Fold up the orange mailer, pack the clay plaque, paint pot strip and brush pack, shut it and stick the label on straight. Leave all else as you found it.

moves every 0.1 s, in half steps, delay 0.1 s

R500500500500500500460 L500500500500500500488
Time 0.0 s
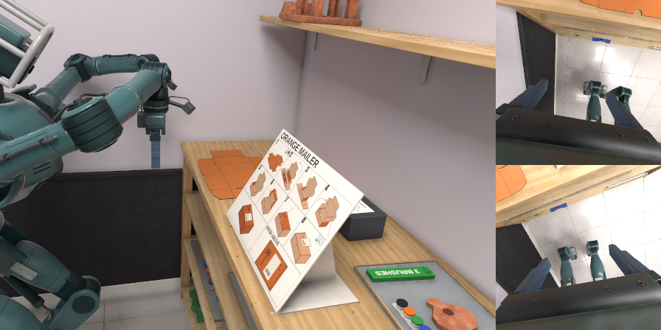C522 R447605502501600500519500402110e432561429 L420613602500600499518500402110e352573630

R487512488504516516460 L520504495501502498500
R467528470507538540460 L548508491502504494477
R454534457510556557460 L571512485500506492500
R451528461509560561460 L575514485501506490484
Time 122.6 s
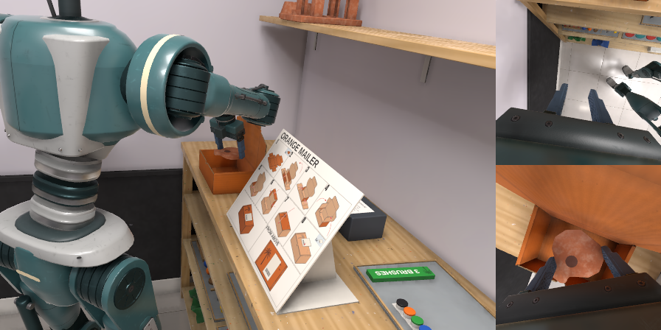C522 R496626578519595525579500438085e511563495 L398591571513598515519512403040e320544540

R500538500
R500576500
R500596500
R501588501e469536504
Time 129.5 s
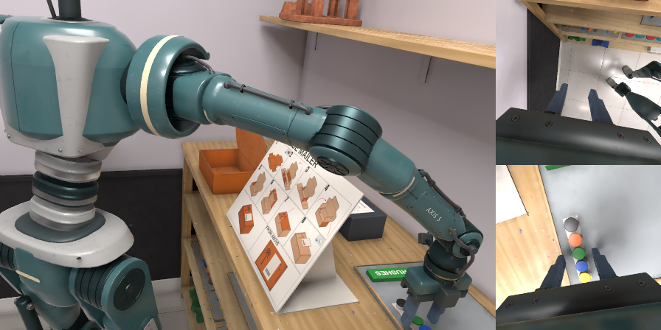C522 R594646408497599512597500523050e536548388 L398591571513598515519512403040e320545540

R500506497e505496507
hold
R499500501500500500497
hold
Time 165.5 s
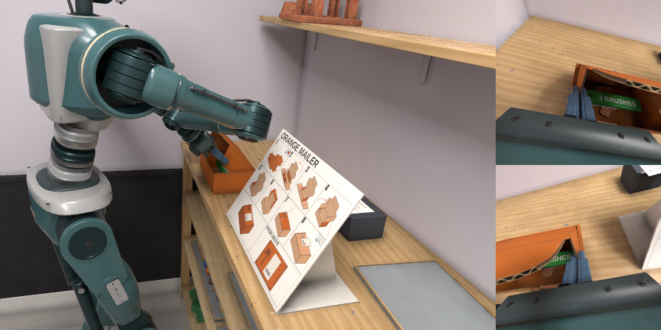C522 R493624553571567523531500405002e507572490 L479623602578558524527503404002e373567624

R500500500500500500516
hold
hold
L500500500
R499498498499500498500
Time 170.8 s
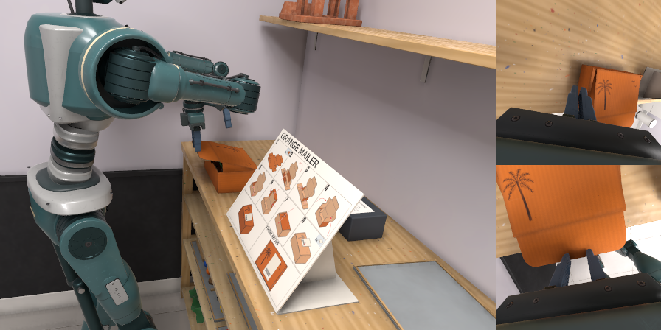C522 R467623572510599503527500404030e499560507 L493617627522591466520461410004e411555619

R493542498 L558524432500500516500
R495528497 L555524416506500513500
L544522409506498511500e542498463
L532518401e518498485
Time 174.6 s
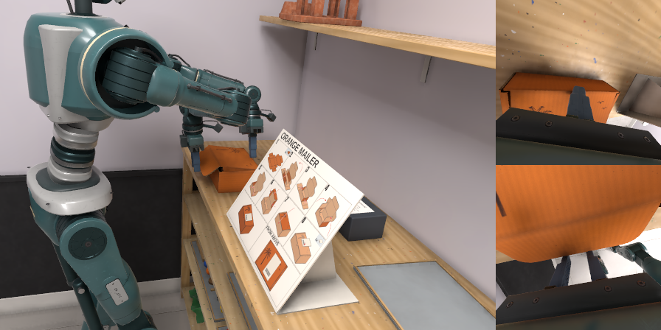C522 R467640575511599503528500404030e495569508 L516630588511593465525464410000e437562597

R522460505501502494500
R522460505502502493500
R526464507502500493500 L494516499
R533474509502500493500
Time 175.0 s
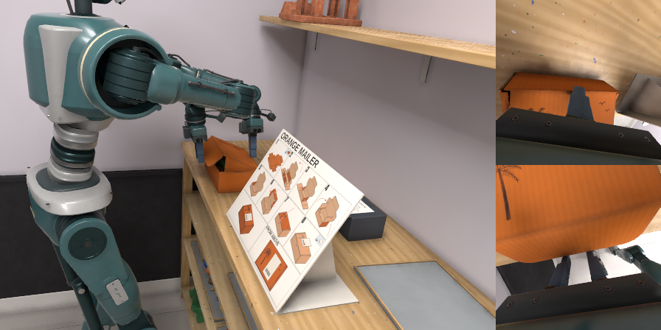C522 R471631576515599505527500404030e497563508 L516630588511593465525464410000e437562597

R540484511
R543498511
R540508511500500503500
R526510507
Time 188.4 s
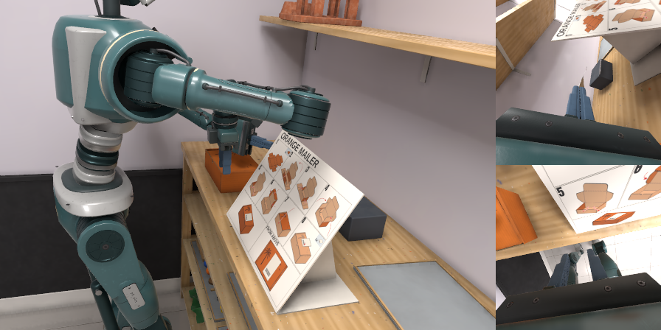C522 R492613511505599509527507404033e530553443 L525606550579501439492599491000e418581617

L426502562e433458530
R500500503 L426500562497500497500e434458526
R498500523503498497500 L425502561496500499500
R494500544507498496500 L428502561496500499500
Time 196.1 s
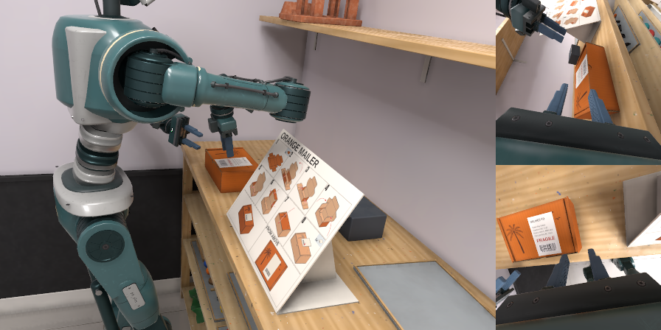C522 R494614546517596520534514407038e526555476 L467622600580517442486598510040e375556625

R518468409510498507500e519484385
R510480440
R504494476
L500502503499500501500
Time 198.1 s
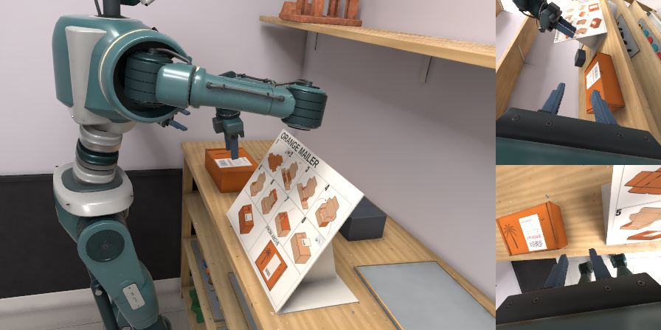C522 R497608531513596526534520408040e531552454 L455606601580517442486599510050e361542620

hold
hold
hold
hold
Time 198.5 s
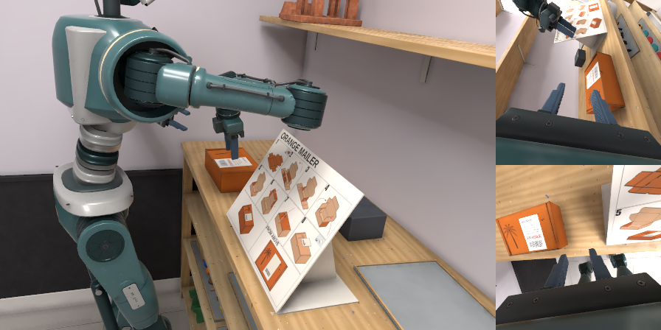C522 R497608531513596526534520408040e531552454 L455606601580517442486599510050e361542620

done
